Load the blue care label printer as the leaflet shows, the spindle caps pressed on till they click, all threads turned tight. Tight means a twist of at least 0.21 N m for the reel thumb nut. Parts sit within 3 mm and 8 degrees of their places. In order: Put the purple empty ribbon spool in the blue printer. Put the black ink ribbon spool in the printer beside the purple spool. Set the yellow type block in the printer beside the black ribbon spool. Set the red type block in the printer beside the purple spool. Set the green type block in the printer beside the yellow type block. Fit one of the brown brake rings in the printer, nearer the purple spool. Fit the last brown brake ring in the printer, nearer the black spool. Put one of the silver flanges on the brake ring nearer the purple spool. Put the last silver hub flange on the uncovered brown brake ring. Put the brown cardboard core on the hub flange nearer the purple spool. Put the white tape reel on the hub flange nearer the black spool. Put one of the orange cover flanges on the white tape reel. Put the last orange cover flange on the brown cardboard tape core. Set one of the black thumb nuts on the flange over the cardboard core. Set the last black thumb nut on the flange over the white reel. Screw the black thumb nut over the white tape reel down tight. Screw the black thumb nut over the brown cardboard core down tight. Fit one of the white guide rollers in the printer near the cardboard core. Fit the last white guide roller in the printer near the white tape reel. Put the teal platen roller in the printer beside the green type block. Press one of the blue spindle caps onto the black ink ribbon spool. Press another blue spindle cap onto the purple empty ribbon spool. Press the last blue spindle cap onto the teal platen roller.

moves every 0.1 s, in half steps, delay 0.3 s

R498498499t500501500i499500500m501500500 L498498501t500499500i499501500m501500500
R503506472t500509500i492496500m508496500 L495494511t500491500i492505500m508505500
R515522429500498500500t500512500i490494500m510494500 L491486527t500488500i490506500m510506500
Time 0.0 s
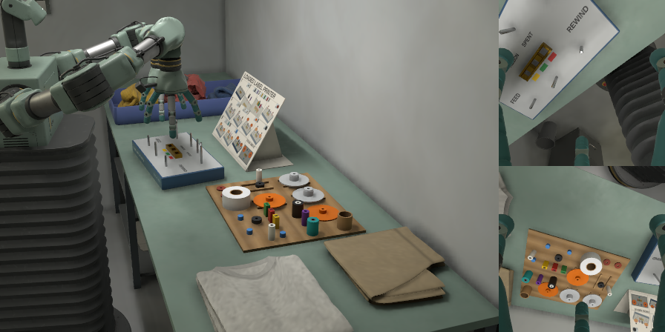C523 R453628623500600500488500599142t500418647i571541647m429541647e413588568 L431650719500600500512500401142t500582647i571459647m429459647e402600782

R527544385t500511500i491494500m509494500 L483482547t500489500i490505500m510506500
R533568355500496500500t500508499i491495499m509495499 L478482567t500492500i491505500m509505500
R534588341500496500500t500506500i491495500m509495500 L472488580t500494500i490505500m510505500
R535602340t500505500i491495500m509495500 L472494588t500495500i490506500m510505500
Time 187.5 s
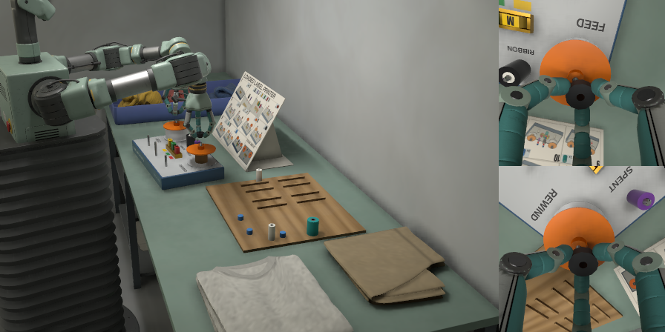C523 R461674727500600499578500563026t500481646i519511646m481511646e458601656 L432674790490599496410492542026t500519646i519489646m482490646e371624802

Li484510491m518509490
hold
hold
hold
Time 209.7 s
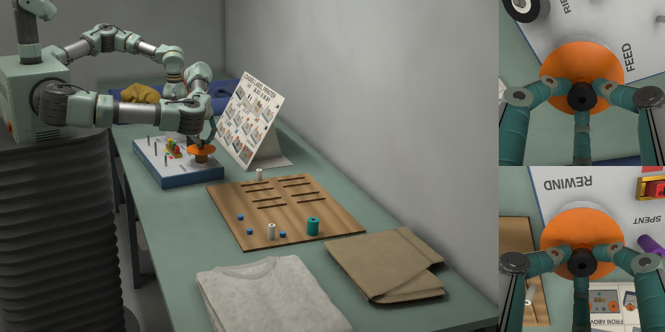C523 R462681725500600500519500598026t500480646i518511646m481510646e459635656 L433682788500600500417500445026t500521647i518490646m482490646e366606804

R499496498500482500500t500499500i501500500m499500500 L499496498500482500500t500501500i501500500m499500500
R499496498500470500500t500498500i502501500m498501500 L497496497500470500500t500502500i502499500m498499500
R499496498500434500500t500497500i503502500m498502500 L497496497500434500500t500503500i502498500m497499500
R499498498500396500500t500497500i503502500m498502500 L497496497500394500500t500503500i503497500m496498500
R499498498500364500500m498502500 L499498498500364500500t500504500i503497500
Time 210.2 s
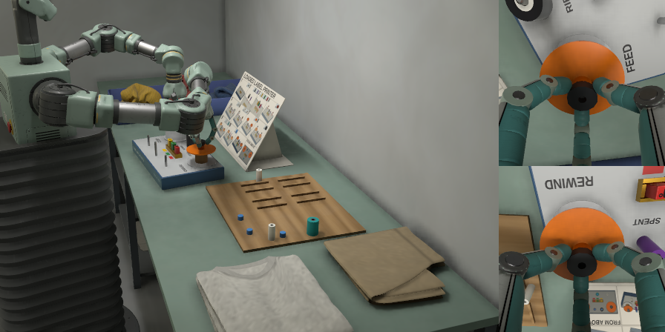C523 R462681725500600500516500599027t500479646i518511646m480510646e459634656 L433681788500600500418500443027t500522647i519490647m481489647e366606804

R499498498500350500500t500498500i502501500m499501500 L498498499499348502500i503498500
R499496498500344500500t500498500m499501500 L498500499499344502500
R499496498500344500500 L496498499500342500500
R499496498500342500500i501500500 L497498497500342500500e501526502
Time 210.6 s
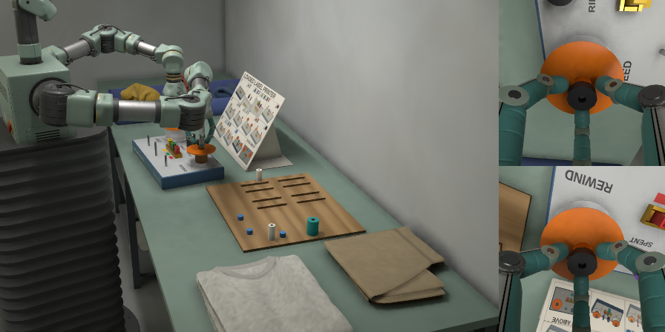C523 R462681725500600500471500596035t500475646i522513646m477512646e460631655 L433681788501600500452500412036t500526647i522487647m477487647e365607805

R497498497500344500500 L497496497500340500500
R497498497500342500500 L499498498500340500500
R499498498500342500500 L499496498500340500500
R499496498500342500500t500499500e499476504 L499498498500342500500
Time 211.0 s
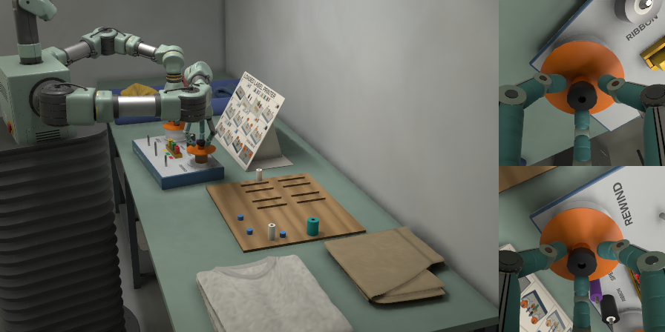C523 R462681725500600500410500543038t500473646i523514646m477513646e461624655 L433681788500600500532500405039t500528647i524486647m476487647e365609805

R499498498500344500500 L497498497500342500500
R499496498500344500500 L499498498500342500500
R499498498500344500500 L499498498500342500500
R499496498500342500500 L499498498499340502500
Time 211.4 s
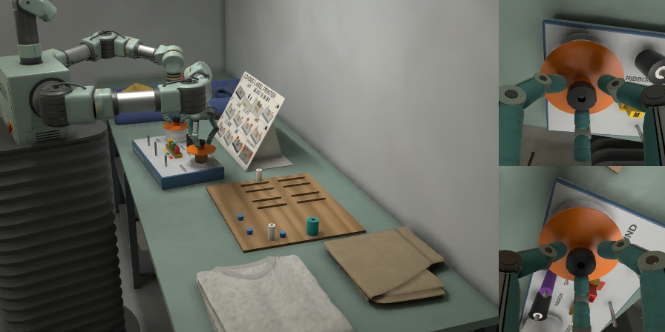C523 R462681725500600500408500462038t500473646i523514646m476513646e461619655 L433681788500600500592500462039t500528647i524486647m476487647e365613806

R499498498500342500500 L499496498500340500500e507534498
R498496499500342500500 L497498497499340502500
R498498499500342500500 L499496498500342500500
R498496499500342500500 L498498499500342500500
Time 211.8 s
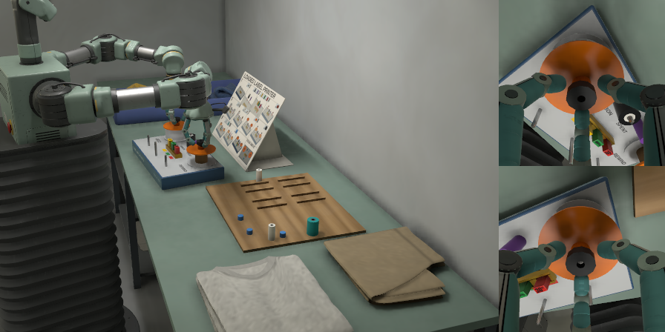C523 R462681725500600500466500406039t500472646i523514646m476513646e460615655 L433681788500600500590500543039t500528647i524486647m476487647e365616806

R499496498500342500500 L498496499500342500500
R499498498500342500500 L497498497500342500500
R499498498500344500500 L499498498500342500500
R499498498500344500500 L499498498500342500500
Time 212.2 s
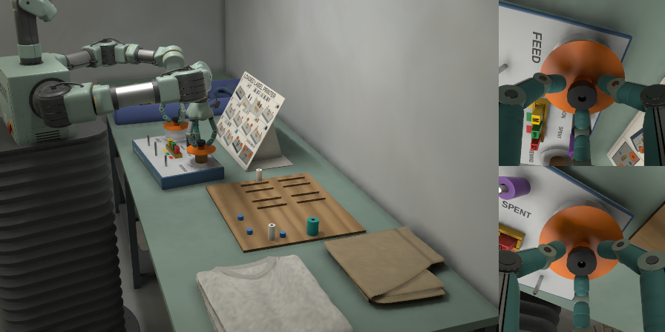C523 R462681725500600500547500412039t500472646i523514646m476513646e460611655 L433681788500600500527500596039t500528647i524486647m476487647e365621806

R499496498500344500500 L499498498500340500500
R499496498500342500500 L499496498500340500500
R497498497500350500500 L499498498500348500500
R499498498500388500500 L499496498500388500500
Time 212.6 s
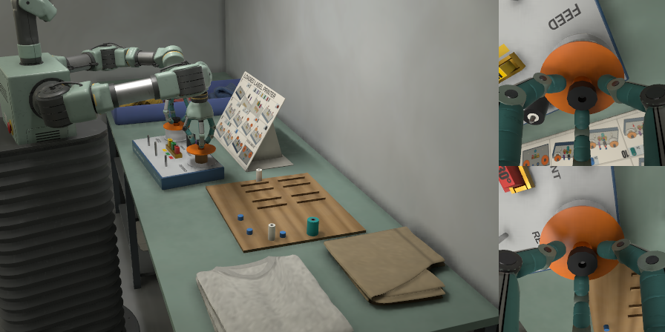C523 R462681725500600500597500476039t500472646i523514646m476513646e459607656 L433681788500600500446500584039t500528647i524486647m476487647e365626806

hold
hold
R499498498500492500500 L499498498500492500500
hold
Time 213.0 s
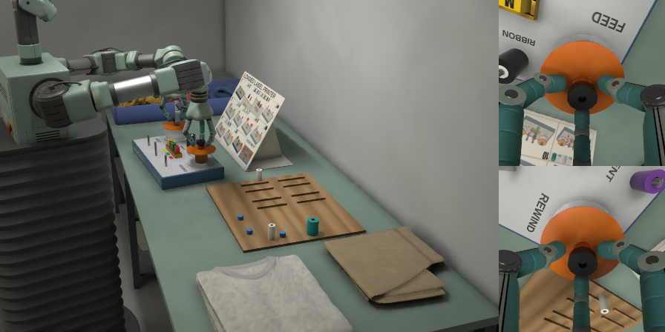C523 R462681725500600500585500552039t500472646i523514646m476513646e459605656 L433681788500600500402500520039t500528647i524486647m476487647e365631806

hold
R499498498500502500500t500503500i497498500m503499500 L498498499500502500500t500495500i496502500m504502500
R499498498500504500500t500504500i496498500 L498498499500504500500t500494500m505503500
R499498498500508500500i496498500m503498500 L496496499500508500500t500494500i496503500m505503500
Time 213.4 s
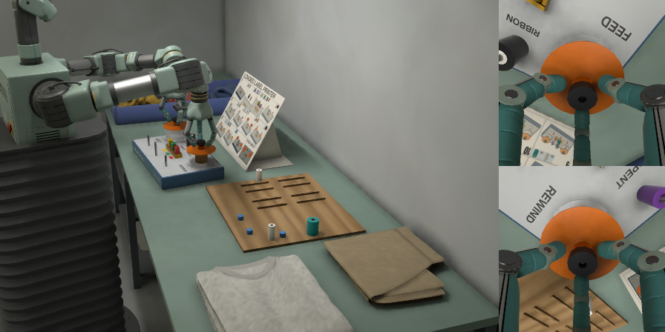C523 R462681725500600500578500562039t500472646i523514646m476513646e459604656 L433681788500600500400500508039t500528647i524486647m476487647e365631805

R499496498500512500500t500504500i496498500m503498500 L497496497500512500500t500494500i495503500m505503500
R499496498500520500500t500504501i499500500m503498501 L499496498500520500500t500500499m501500500
R499498498500534500500t500504501i501500500m503498501 L499498498500534500500t500496498i496503498m506503497
R499498498500568500500t500500499i497499499m501500500 L499498498500570500500t500490495i490507494m513507493
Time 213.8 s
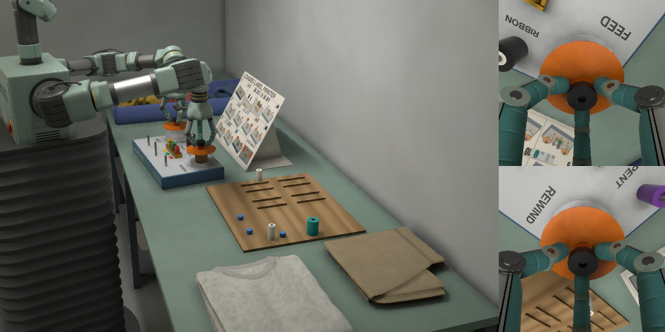C523 R462681725500600500580500560032t500476646i521512647m479512646e459604656 L433681788500600500401500510030t500523647i520488647m480489647e365631805

R499498498500606500500t500505497i490495496m507496496e503520503 L499498498500608500500t500488495i488508493m515508493
R498498499500636500500t500509495i484492493m512493493 L499496498501638498500
R497498497500650500500 L499496498501652498500
R499498498501654498500t500510496i485493493m512493494 L499496498501656498500t500489496i489508494m514507493
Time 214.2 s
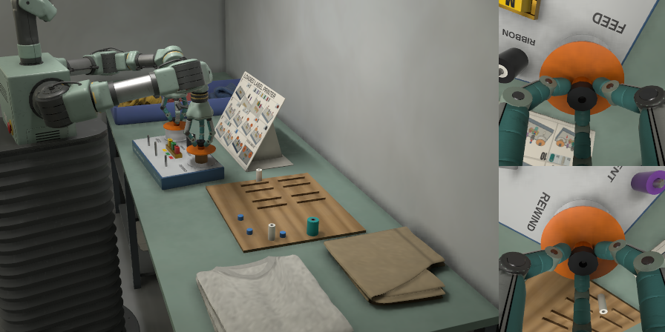C523 R462681725500600500588500548030t500478647i521512647m481511647e459605656 L433681788500600500403500526027t500522647i518489647m481490647e365630806

R497496497500656500500t500511495i483492492m514492493 L499496498500658500500t500487495i487509493m516508492
R499496498500656500500t500513495i482491491m515491492 L499496498500658500500t500486494i485510492m518508491e507476496
R499496498500658500500i481491490 L499496498500658500500i484511491m519509490
R499496498500658500500 L499496498501658498500t500486494
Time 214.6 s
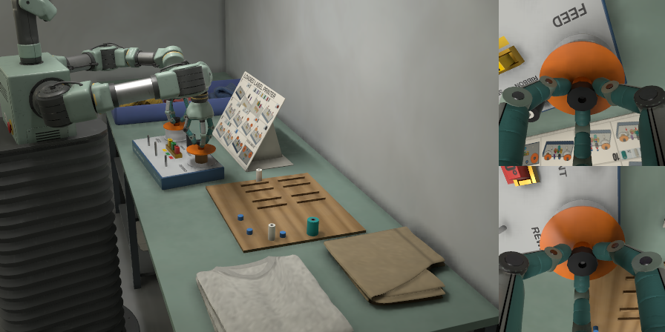C523 R462681725500600500594500466027t500479646i520510646m482510646e459608656 L433682788500600500456500590026t500521646i518489646m481490647e364626806

R499496498500658500500t500513494e503532503 L499496498501660498500
R499496496501656498500 L499496498501660498500
R499496496500656500500 L499496498500658500500
R499496496500656500500 L499496498500658500500
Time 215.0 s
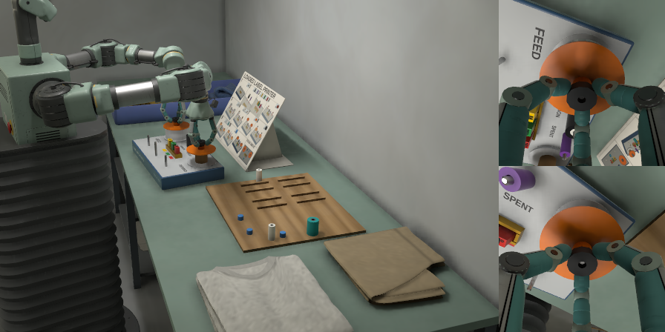C523 R462681725500600500547500412027t500479646i519510646m482510646e460611655 L433682788500600500528500596026t500521646i518489646m482490646e365621806

R497496495500656500500 L499496498501658498500
R497498495500658500500 L499496498501658498500
R497496495500658500500 L497496497501658498500
R497496497500658500500i482492491m516491491 L497496497501658498500
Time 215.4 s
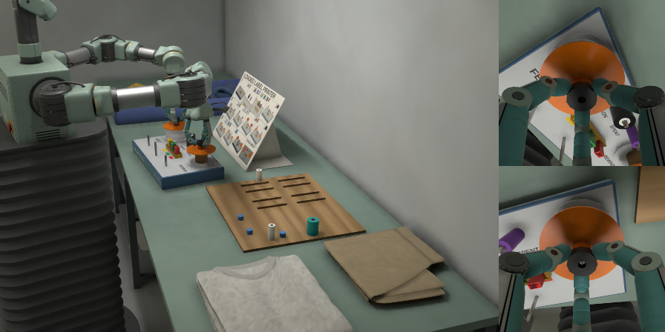C523 R462681725500600500457500410027t500479646i519510646m482510646e460615655 L433682788500600499594500533026t500520646i518489646m482490646e365617806

R497496497500656500500 L499496498501660498500i485512491
R497496497500656500500 L499496498501660498500
R497496497500656500500e498538508 L499496498502660499500
R497496497500656500500 L499496498502658499500
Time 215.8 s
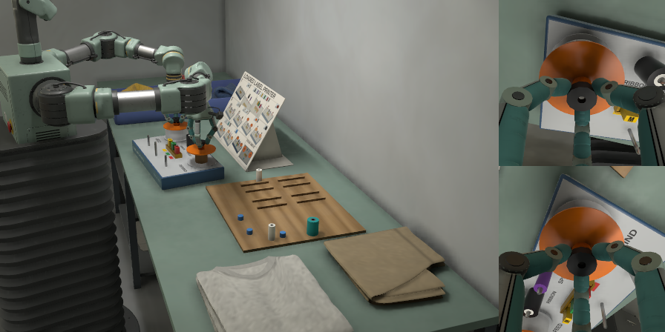C523 R462681725500600500404500471027t500479646i519510646m482510646e461619654 L433682788500600499588500452026t500521646i518489646m482490646e365613806

R497498497500656500500 L499496498502658501500
R497496497500656500500 L499496498500658500500
R497496497500656500500 L499496498500658500500
R497496497500656500500 L499496498500660500500
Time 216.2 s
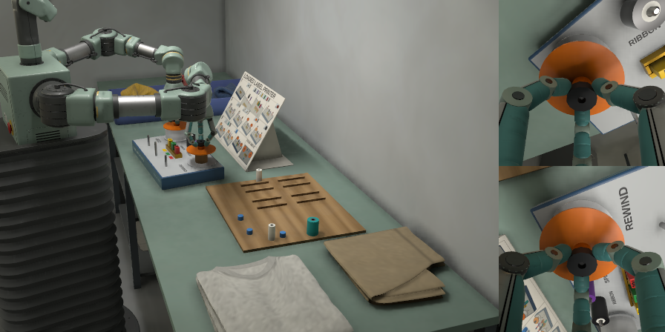C523 R462681725500600500414500551026t500479646i519510646m481510646e461625655 L433682788500600500522500402026t500521646i518489646m482490646e365610805

R497496497500650500500 L499496498501652498500
R497496497502610501500 L499496498500612500500
R497496497502566501500 L499496498500566500500
hold
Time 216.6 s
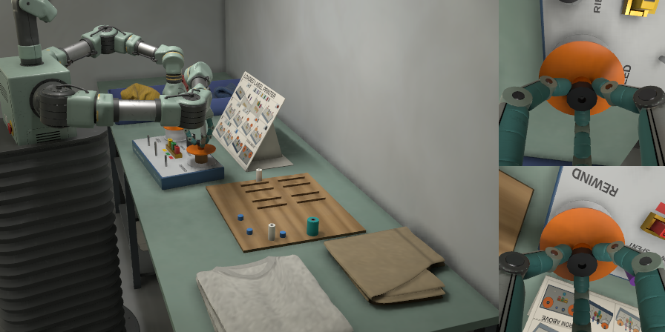C523 R462681725500600500480500598027t500479646i519510646m481510646e460630655 L433682788500600500442500419026t500521646i518489646m482490646e365607805

R499496498500508500500
hold
hold
R499496498500496500500t500509496i486494494m513492494 L499496498501496498500t500491496i491508495m513505494
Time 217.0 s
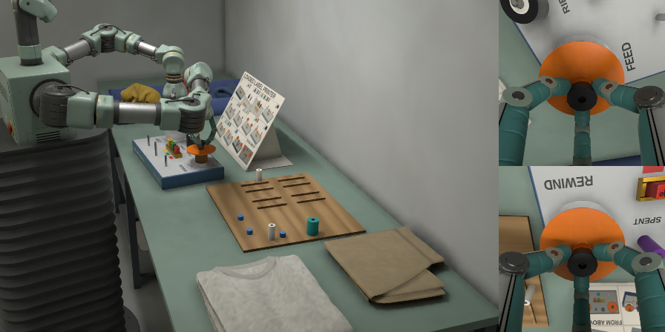C523 R462681725500600500518500598026t500479646i519511646m481510646e460633655 L433682788500600500416500446026t500521646i518489646m482490646e366606804

R499496498500492500500t500503499i495498498m505497498 L499496498501492498500t500497499i497503499m504502499
R497496497500482500500t500499500i501500500m499500500 L499496498500484500500t500501500i501500500m499500500
R497496497500470500500t500498500i502501500m498501500e498500508 L499496498500470500500t500502500i502499500m498499500
R497498497500434500500t500497500i502501500m498502500 L499496498500432500500t500503500i502498500m498498500
R499498498500396500500t500497500i502501500m498502500 L497496497500394500500t500503500i503498500m497498500
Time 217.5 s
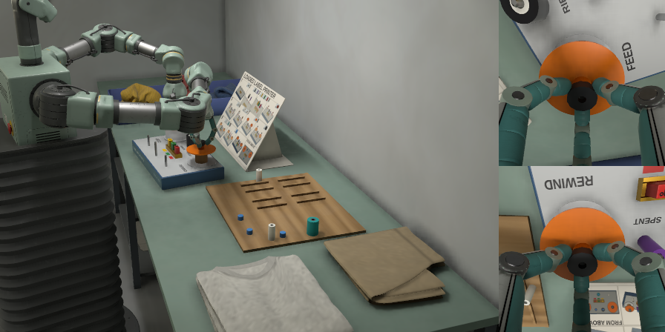C523 R462681725500600500517500599027t500479646i519511646m481510646e460633656 L433682788500600500416500446027t500522647i518489646m481490647e366606804

R499498498500364500500 L497498497500362500500t500504500i503498500m496498500
R499498498500348500500i502501500 L497498497500348500500t500502500m497499500
R498496499500344500500t500498500i502501500m499501500 L499498498500342500500
R499498498500342500500 L498498499500342500500e501526502
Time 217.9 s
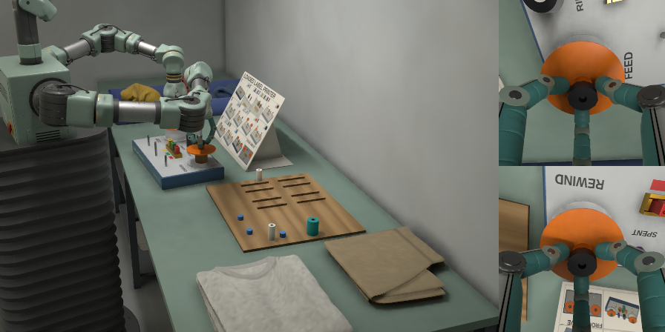C523 R462681725500600500489500599034t500476646i521512647m478512646e460632655 L433681788500600500434500425034t500525647i521488647m479488647e366606804

R499496498500342500500 L498498499500340500500i501500500
R499496498500342500500 L498496499500340500500
R499496498500342500500 L497498497500340500500
R499496498500342500500 L499496498500340500500
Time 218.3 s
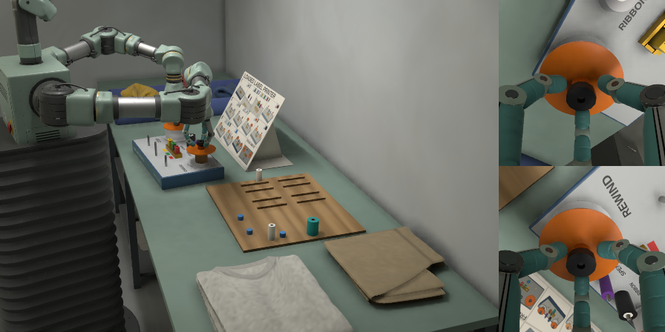C523 R462681725500600500420500560038t500473646i523513647m477513647e460626655 L433682788500600500510500400039t500527647i523486646m476487647e365609805

R499498498500342500500 L497498497500340500500
R499498498500342500500 L499498498500340500500
R498498499500342500500 L499498498500342500500
R498496499500342500500 L499498498500342500500
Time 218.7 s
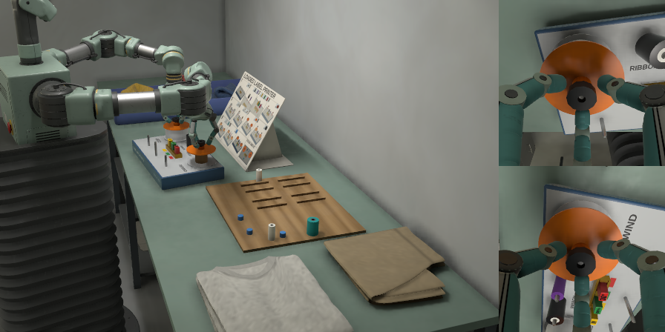C523 R462681725500600500400500491038t500473646i524514647m477514647e461620655 L433681788500600500575500433039t500527647i524487647m476487647e365612806

R498496499500342500500e497482503 L499496498500342500500
R499496498500342500500 L499496498500340500500
R499498498500342500500 L497498497500340500500
R499498498500342500500 L499498498500340500500
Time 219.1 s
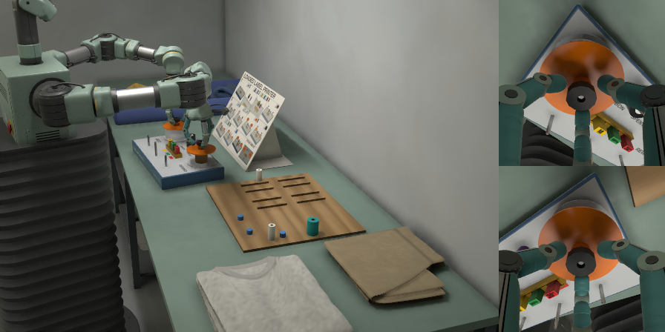C523 R462681725501600500440500420038t500473646i524514647m477514647e460615655 L433682788500600500599500512039t500527647i524487647m476487647e365615806

R499496498500342500500 L499496498500340500500
R499498498500342500500 L498498499498340499500e507540496
R499498498500342500500 L498496499498340499500
R499498498500342500500 L498498499500340500500
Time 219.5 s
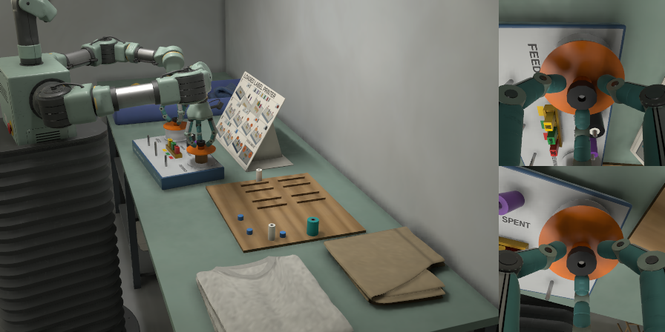C523 R462681725501600500530500405038t500473646i524514647m477514647e460612655 L433681788500600500548500588039t500527647i524487647m476487647e365619806

R499498498500342500500 L497498497499340502500
R499496498500342500500 L497498497499342502500
R499496498498342499500 L499498498500342500500
R499496498498348499500 L499498498500350500500
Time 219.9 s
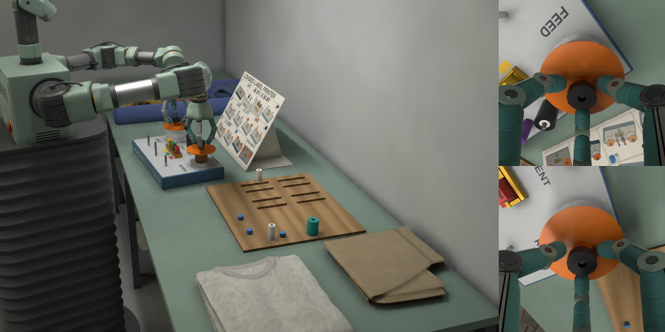C523 R462681725500600500586500449038t500473646i524514647m477514647e459608656 L433681788501600500476500597039t500527647i524487647m476487647e364625806

R499498498500388500500 L499496498500388500500
R499498498500434500500 L499496498500434500500
L499496498500472500500
hold
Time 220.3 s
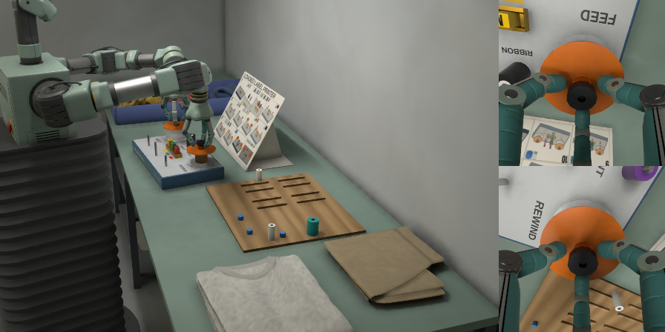C523 R462681725500600500595500531038t500473646i524514647m477514647e459605657 L433681788500600500411500546039t500527647i524487647m476487647e365630806

hold
hold
R498496499500502500500t500503501i496498500m504498500 L499498498500502500500t500495500i496502500m505502500
R498496499500504500500t500504501 L499498498500504500500t500494500m506502500
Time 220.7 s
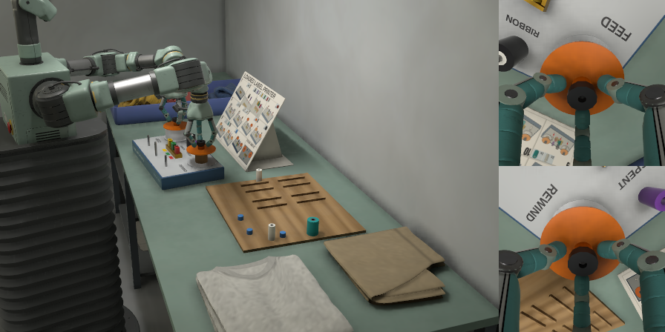C523 R462681725500600500576500565038t500473646i524514647m477514647e459604657 L433681788500600500400500509039t500527647i524487647m476487647e365632805

R498496499500508500500t500504500i495497500m504497500 L499498498500508500500t500494500i496502500m506503500
R499498498500512500500t500506500i495497500m504497500 L498496499500512500500t500494500i496502500m506503500
R497498497500520500500t500506500i495497500m504497500 L498496499500520500500t500499499i496502500m501501499
R497498497500534500500t500501499i498499499m502499499 L499496498500534500500i496502500
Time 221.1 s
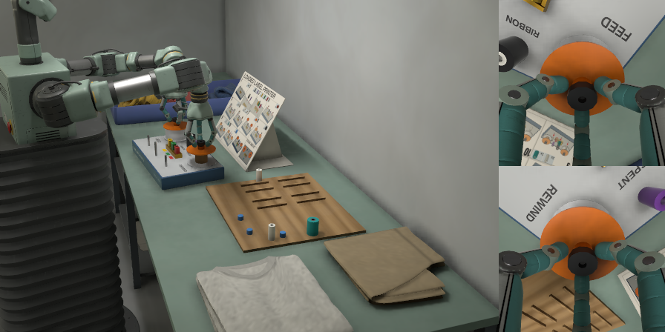C523 R462681725500600500577500564032t500476647i521512647m480512647e459604657 L433682788500600500400500509031t500523647i521488647m480488647e365632805

R499498498500568500500t500505497i491495496m508495496 L499498498500570500500t500494498i496503498m507504497
R499500498500602500500t500510495i484492492m514491492 L499498498501606498500t500488496i490507495m514507494
R499498498500630500500t500514494i480490489m518488490e504526499 L498498499501634498500t500486495i489508493m517508493
R497498497500644500500 L499496498501648498500
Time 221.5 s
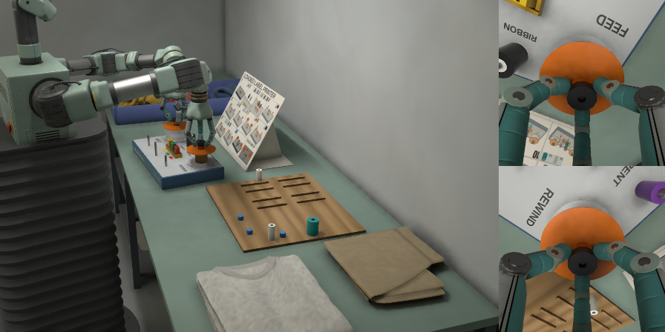C523 R462681725500600500584500554028t500479647i520511647m481512647e459604657 L433681788500600499402500521029t500522647i518489647m480489647e365631806

R499498498502650501500m517489491 L499496498501652498500t500488495i488508494m515508493
R499498496502652501500 L499496496500654500500t500488495i487509494m515509493
R499498496501650498500 L499496496500654500500t500486494i485510492m516510491
R497496495500650500500 L499496496500656500500t500485493i483511491m518511490
